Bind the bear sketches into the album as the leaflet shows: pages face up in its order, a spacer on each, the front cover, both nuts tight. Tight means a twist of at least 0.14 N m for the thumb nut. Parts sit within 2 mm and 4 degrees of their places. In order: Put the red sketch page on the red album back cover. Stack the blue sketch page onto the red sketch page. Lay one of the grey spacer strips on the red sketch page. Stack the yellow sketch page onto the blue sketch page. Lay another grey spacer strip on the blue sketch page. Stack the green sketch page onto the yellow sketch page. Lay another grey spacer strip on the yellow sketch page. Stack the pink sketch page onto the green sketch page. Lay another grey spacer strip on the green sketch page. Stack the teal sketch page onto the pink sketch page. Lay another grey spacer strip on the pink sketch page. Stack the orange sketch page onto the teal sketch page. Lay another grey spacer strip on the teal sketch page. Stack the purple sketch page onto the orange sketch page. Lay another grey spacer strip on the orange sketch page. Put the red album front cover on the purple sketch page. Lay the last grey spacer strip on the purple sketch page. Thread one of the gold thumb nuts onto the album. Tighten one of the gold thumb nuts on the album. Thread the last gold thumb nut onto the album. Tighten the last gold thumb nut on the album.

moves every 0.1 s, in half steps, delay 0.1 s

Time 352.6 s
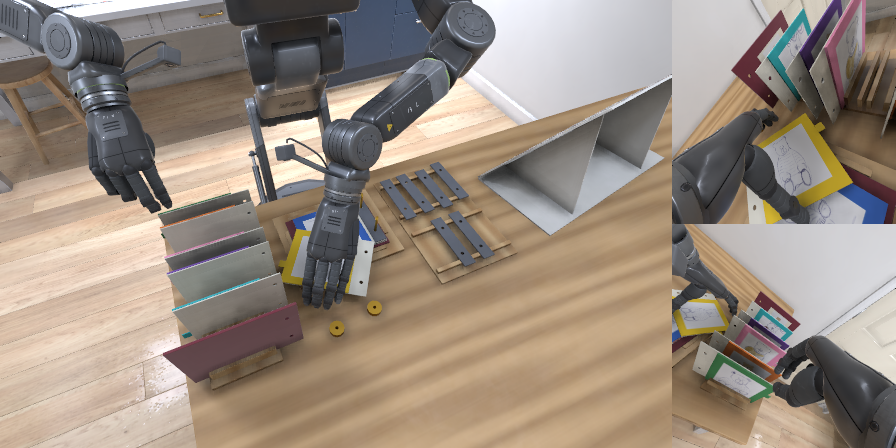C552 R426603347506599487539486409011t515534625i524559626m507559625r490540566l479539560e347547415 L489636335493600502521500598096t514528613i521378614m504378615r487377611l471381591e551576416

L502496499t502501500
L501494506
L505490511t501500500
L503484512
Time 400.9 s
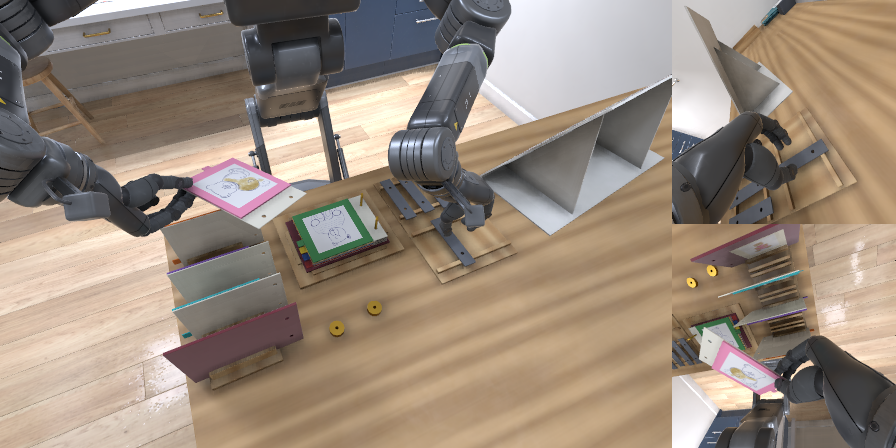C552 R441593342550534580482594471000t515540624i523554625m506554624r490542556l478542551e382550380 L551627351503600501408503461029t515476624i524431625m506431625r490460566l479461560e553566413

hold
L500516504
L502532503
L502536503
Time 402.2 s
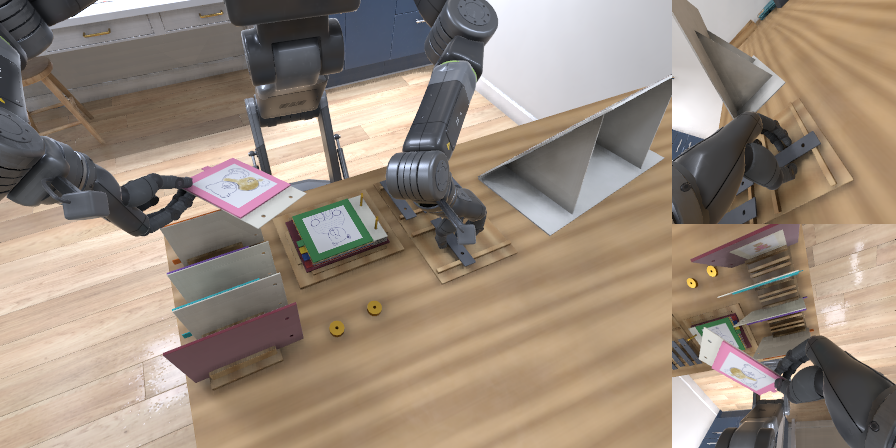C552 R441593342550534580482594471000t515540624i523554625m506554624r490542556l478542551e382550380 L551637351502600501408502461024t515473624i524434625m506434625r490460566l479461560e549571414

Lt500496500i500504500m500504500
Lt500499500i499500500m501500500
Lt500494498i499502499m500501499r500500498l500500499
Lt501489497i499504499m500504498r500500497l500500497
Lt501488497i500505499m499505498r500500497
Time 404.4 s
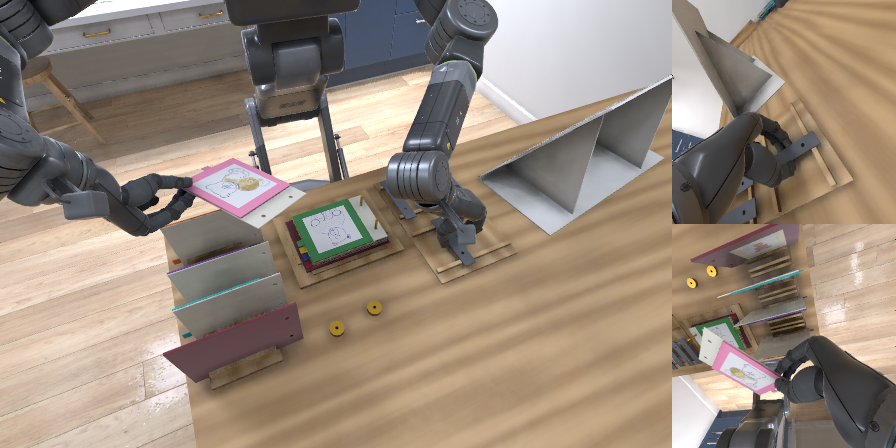C552 R441593342550534580482594471000t515540624i523554625m506554624r490542556l478542551e382550380 L551637351502600501408502461020t515470624i523436625m506436625r490459559l480462555e550570414

L498430501500510500500
Rt504524489i498488495m499489495r500501500 L492428503500522500500
L487446499500538500500e538472507
L485474498500552500500e539476509
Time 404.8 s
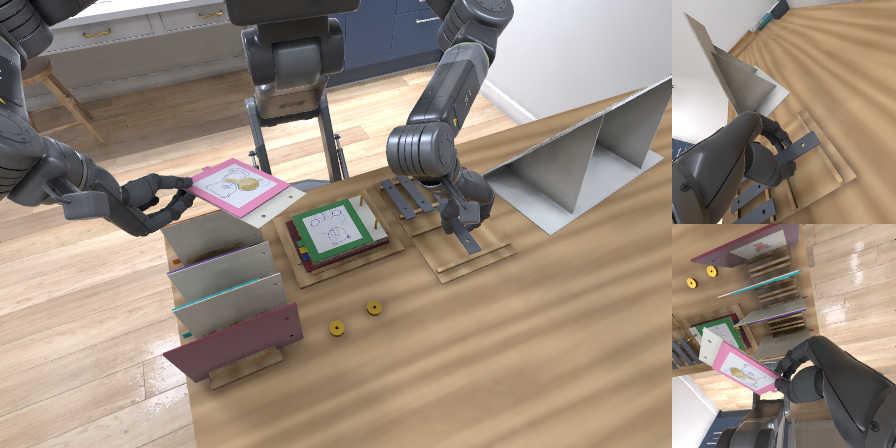C552 R441593342550534580482594471000t516540624i524554625m507554624r490543556l478542551e382550380 L550623350502600500404502472020t515470624i523436625m506436625r490459559l480462555e558565415

L483490496500558500500e537488514
L483496496500560500500e534494517
L482496497500560500500e534492517
L482496497500560500500e534488517
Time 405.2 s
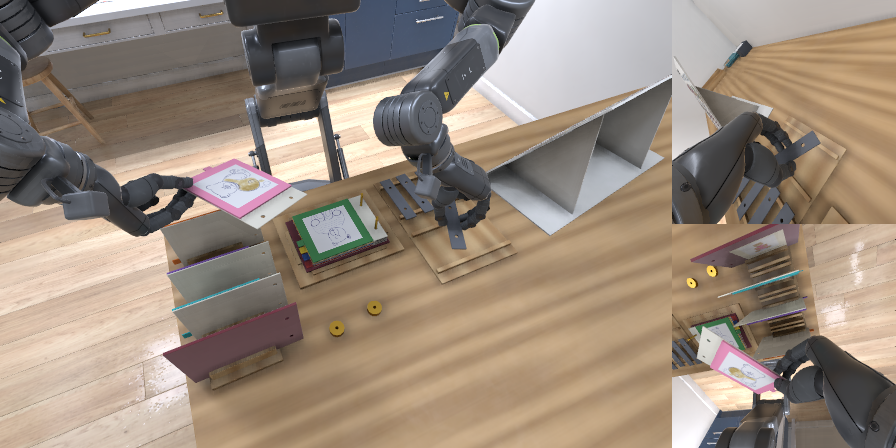C552 R441593342550534580482594471000t516540624i525554625m507554625r490543556l478542551e382550380 L546621349503600500401503515020t515470624i523436625m506436625r490459559l480462555e566562418

L482498497501558502500
L483496496499560503500
L482496497498560501500
L481496500498558501500
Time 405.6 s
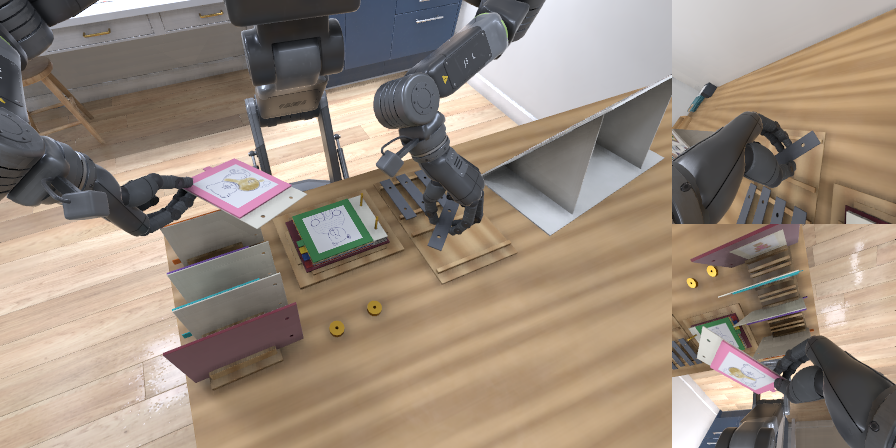C552 R441593342550534580482594471000t516540624i525554625m507554625r490543556l478542551e382550380 L542621348502600499417502556019t515470624i523436625m506436625r490459559l480462555e573560422

L482498504500558500500e533486522
L479498508500560500500e535484525
L478498514498558501500e534490528
L479498520499558503500e533492531
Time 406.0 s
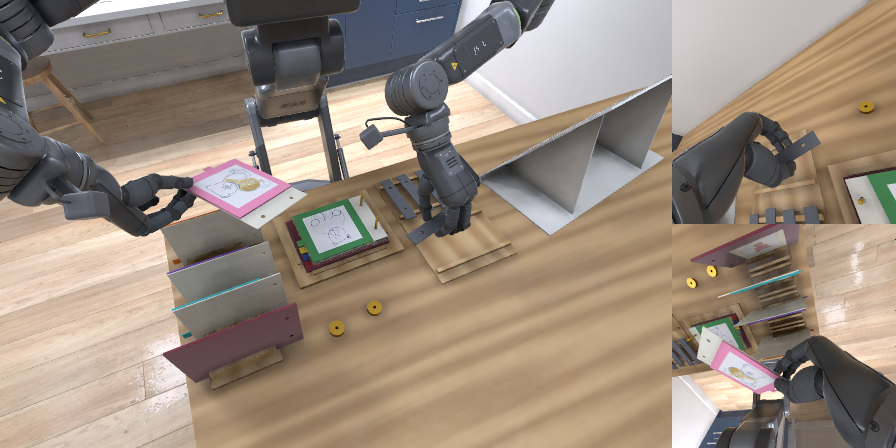C552 R441593342550534580482594471000t516540624i525554625m507554625r490543556l478542551e382550380 L537621349502600498449502586019t515470624i523436625m506436625r490459559l480462555e580558427

L479500523501560502500e533490531
L479500523500560500500e530488529
L477500524498560501500e526488526
L477498524499558503500
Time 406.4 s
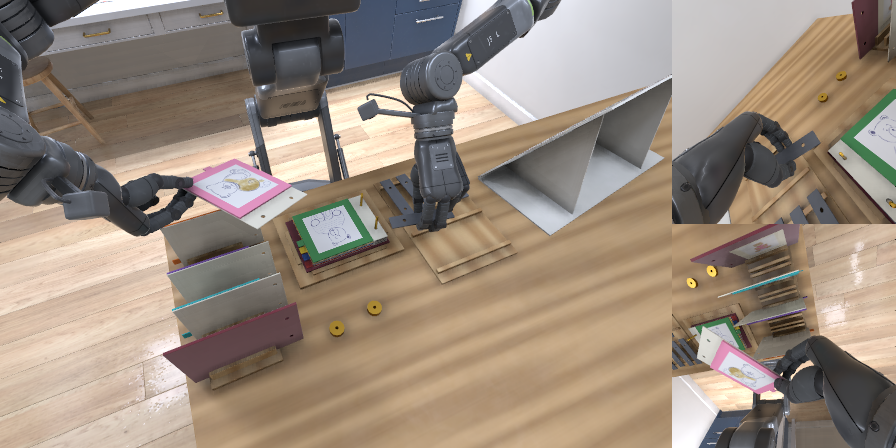C552 R441593342550534580482594471000t516540624i525554625m507554625r490543556l478542551e383550380 L532621353501600498491502600019t515470624i523436625m506436625r490459559l480462555e586555433

R499498503 L477500524501560502500
L479500523500560500500
L479500523500560500500
L477500524500560500500
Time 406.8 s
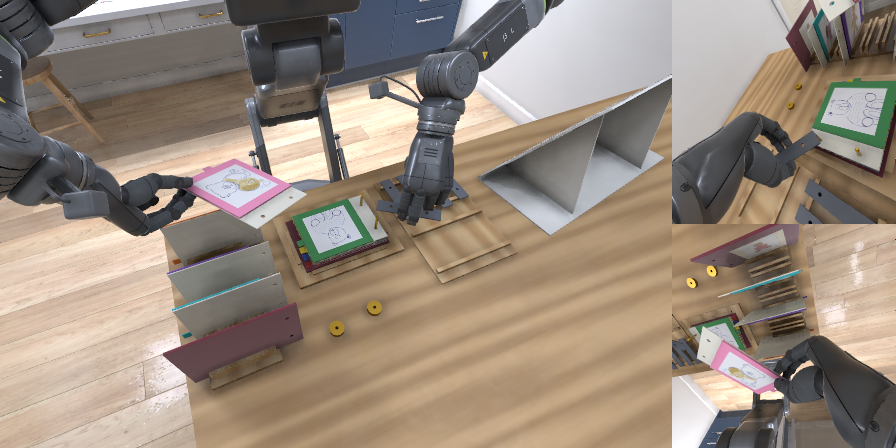C552 R441593342550534580482594471000t516540624i525554625m507554625r490543556l478542551e382550380 L527621358500600498534502594019t515470624i523436625m506436625r490459559l480462555e589552436

L477498524498560501500
L477500524498560501500
L479500523500558500500
L479500523500556500500
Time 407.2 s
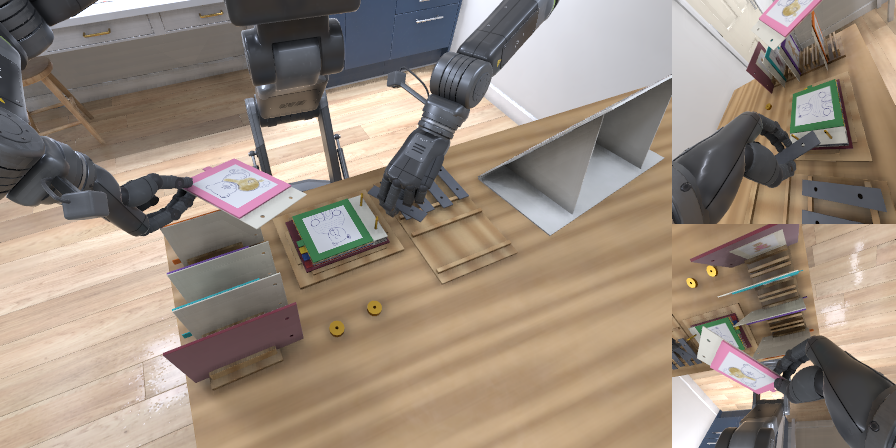C552 R441593342550534580482594471000t516540624i525554625m507554625r490543556l478542551e382550380 L522622362499600498571503571019t515470624i523436625m506436625r490459559l480462555e589550435

L481498519501548502500
L486498516501536502500
L490500511500526500500
L494500509500518500500e493502493
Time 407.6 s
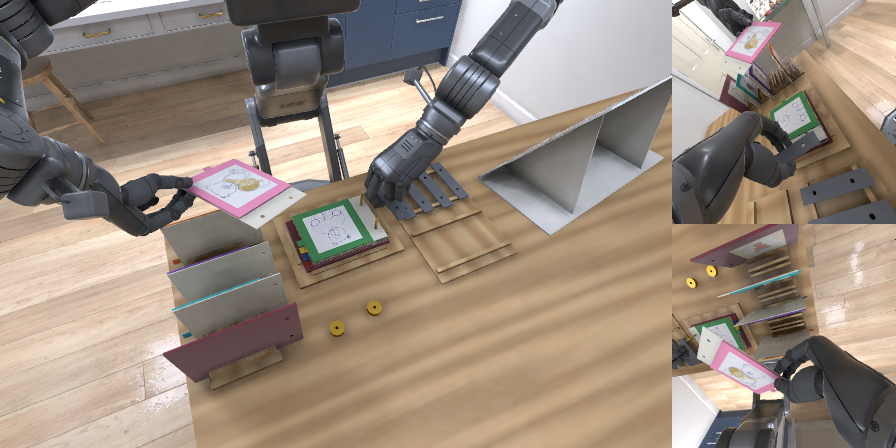C552 R441593342550534580482594471000t516540624i525554625m507554625r490543556l478542551e382550380 L518622365498600499589503545019t515470624i523436625m506436625r490459559l480462555e587554434

Le496498493
hold
hold
hold
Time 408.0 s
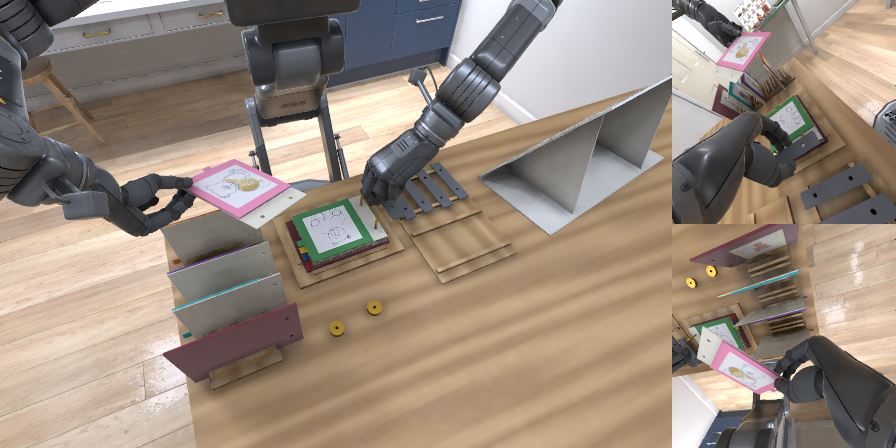C552 R441593342550534580482594471000t516540624i525554625m507554625r490543556l478542551e382550380 L518622366498600499592503540019t515470624i523436625m506436625r490459559l480462555e587554433

L487502499500502500500
L475506494
L469506491499502503500
L473506491
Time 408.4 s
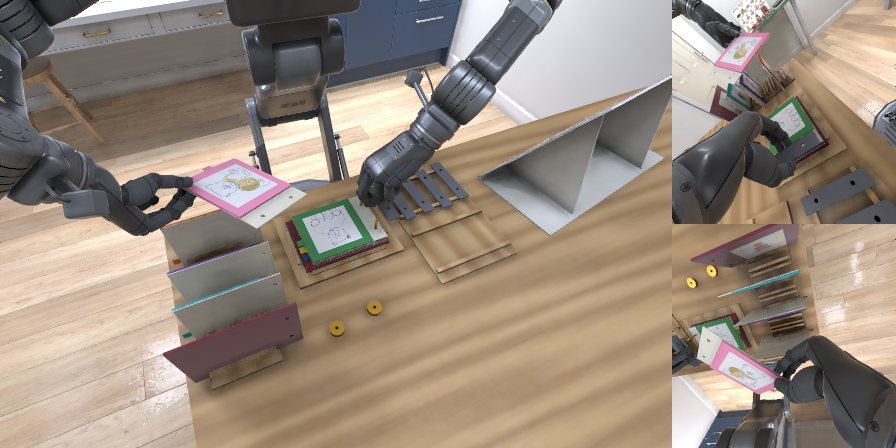C552 R441593342550534580482594471000t516540624i525554625m507554625r490543556l478542551e382550380 L514623365497600499592503539019t515470624i523436625m506436625r490459559l480462555e584555431

L483506496
L496506500
L502506503
L502504503
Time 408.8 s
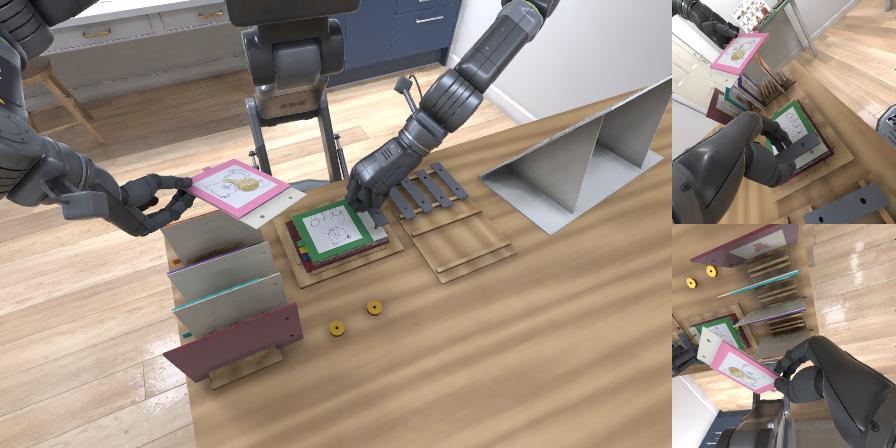C552 R441593342550534580482594471000t516540624i525554625m507554625r490543556l478542551e382550380 L511625364496600499592504538019t515470624i523436625m506436625r490459559l480462555e583557430

hold
hold
hold
L501500502
hold
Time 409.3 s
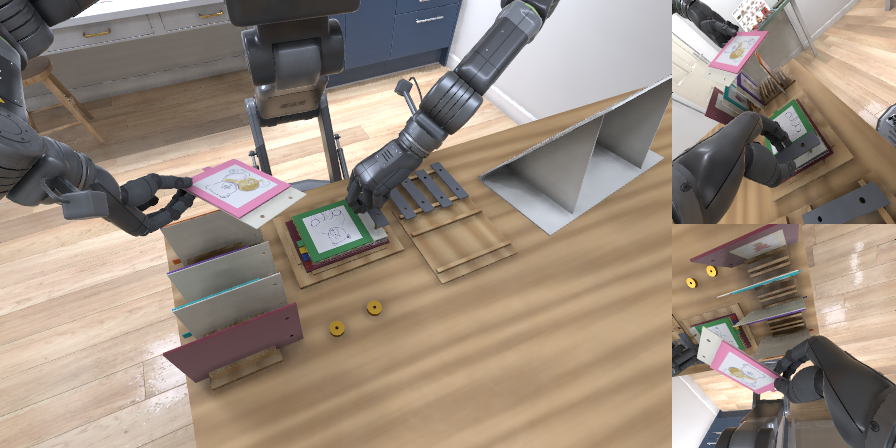C552 R441593342550534580482594471000t516540624i525554625m507554625r490543556l478542551e382550380 L511625364496600499592504539019t515470624i523436625m506436625r490459559l480462555e583557430

hold
hold
L501502502
L501506502
L499506503
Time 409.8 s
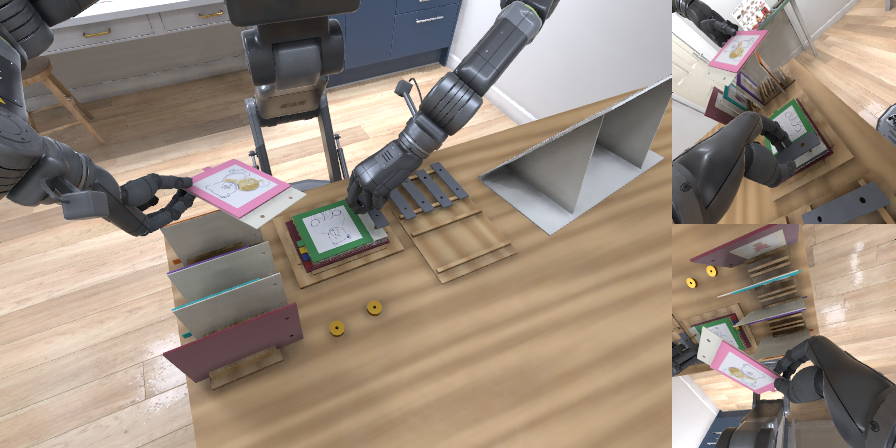C552 R441593342550534580482594471000t516540624i525554625m507554625r490543556l478542551e382550380 L511626364496600499592504539019t515470624i523436625m506436625r490459559l480462555e582558429

L499502503
L501500502
hold
hold
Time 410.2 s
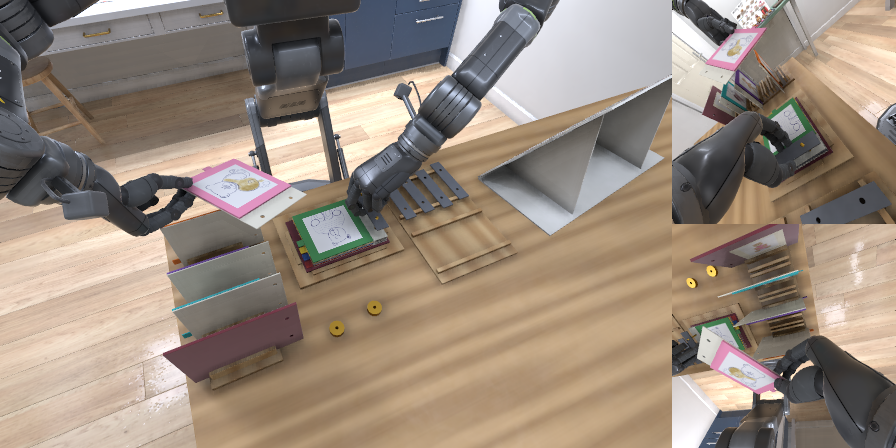C552 R441593342550534580482594471000t516540624i525554625m507554625r490543556l478542551e382550380 L511627364496600499592504538019t515470624i523436625m506436625r490459559l480462555e582558429

hold
L502498503
hold
L500498504
L499498503
hold
L500500500
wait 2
L502498503
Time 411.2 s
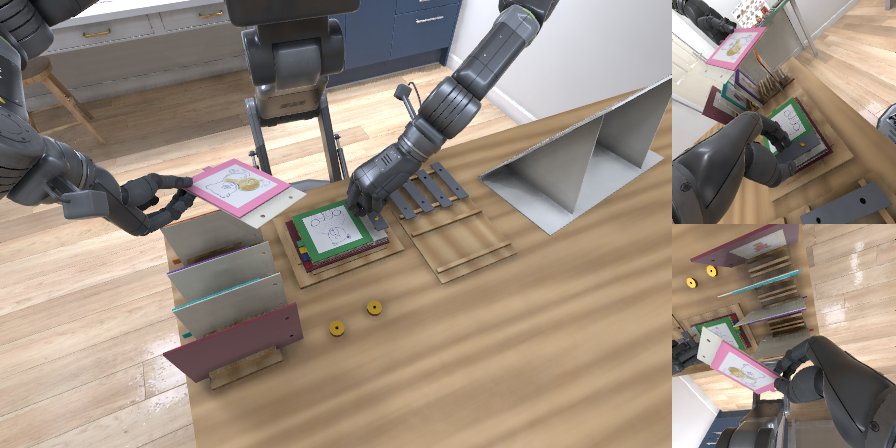C552 R441593342550534580482594471000t516540624i525554625m507554625r490543556l478542551e382550380 L511627364496600499592504538020t515471624i523436625m506436625r490459559l480462555e582558429

hold
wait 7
L501500502
hold
hold
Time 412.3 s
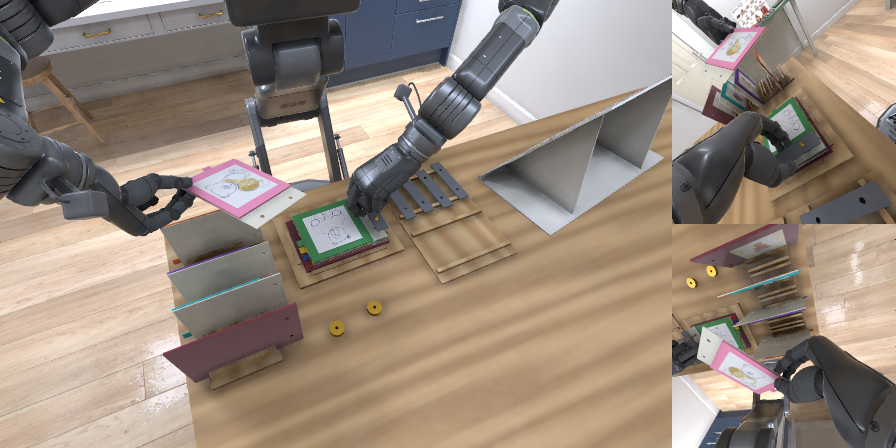C552 R441593342550534580482594471000t516540624i525554625m507554625r490543556l478542551e382550380 L511628364496600499592504538020t515471624i523436625m506436625r490459559l480462555e582558429

hold
L499502503
L500506504498500501500
L502510503
L502510503
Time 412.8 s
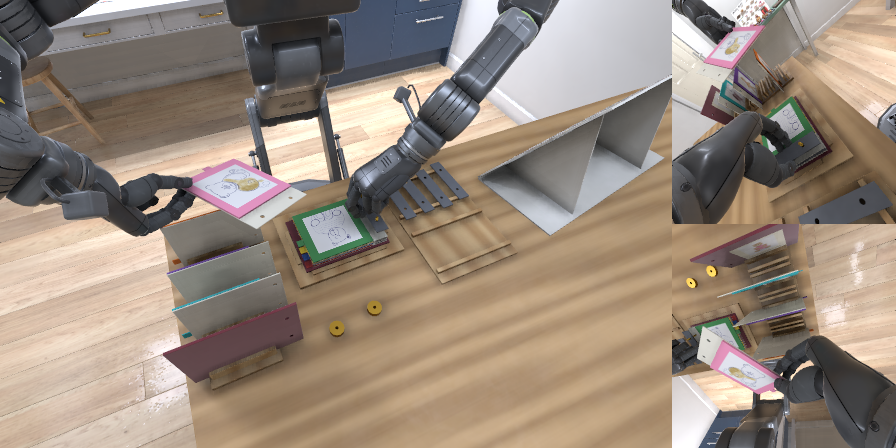C552 R441593342550534580482594471000t516540624i525554625m507554625r490543556l478542551e382550380 L511629364496600498592504538019t515470624i523436625m506436625r490459559l480462555e582559430

L499508503
L501504502
L501502502
hold
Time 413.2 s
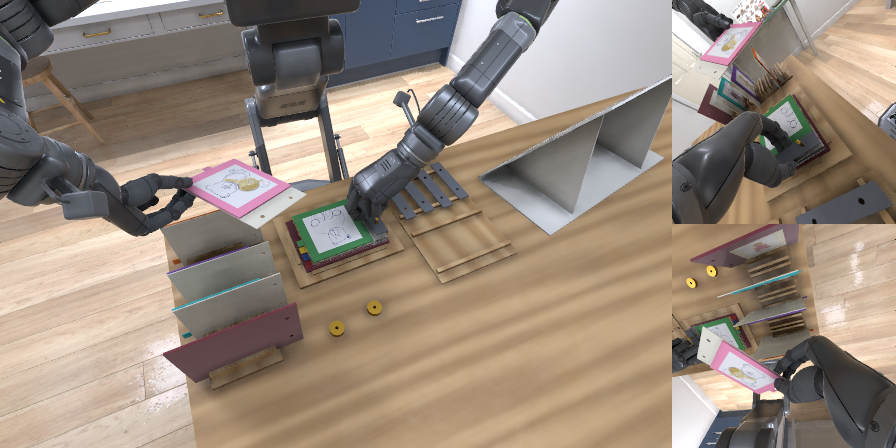C552 R441593342550534580482594471000t516540624i525554625m507554625r490543556l478542551e382550380 L511631364496600499592504538020t515471624i523436625m506436625r490459559l480462555e582560430

hold
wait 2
Lt500494499i500503499m500503499l500501500
Lt500499500i500501500m500501500l500500501
Lt500501500i500499500m500499500l500499500
